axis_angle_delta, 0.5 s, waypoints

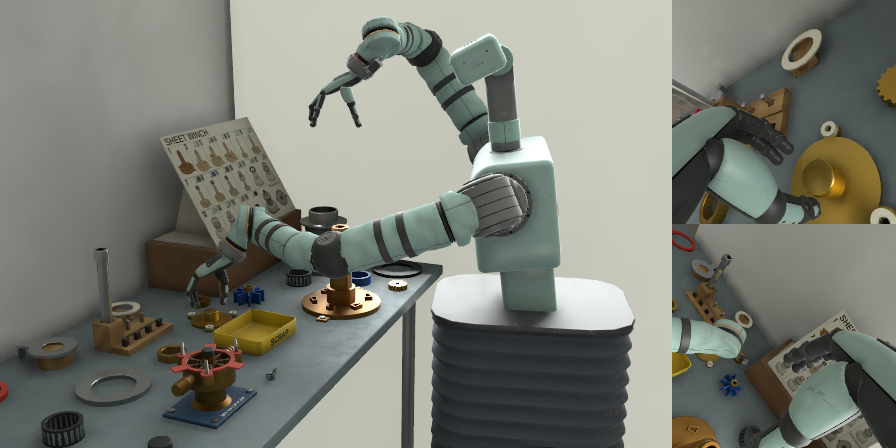R 404 -1 442, 0 0 -100, 100 0 0, 81, tips 13 -10 103, 18 89 104, 3 90 105. L 676 100 52, 0 0 -100, -91 -42 0, 44, tips 13 -11 105, 18 -67 106, 3 -67 105. Base. Camera 64 1647 667, 20 -95 -26, -98 -20 -1

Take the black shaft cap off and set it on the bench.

right position: 0.0 0.2 0.0; rotation: -0.83 -0.56 0.00 0.1
left position: -6.2 16.7 7.3; rotation: -0.45 0.86 0.23 0.2; gripper: 4.3; thumb: 0.0 0.0 0.0; index: 0.0 0.0 0.0; middle: 0.0 -0.1 0.0
base: 0.0 0.0 0.0
